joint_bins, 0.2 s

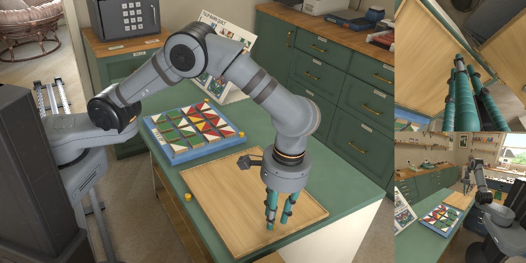R joints 55 38 42 81 -18 67 -68, 125 -562 47, 0 0 -100, -69 -73 0, 31. Torso joints 733. Base. Camera -411 -568 671, 76 29 -58, 36 -93 0

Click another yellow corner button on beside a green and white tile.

127 129 130 130 129 124 129 62 128 128 128 128
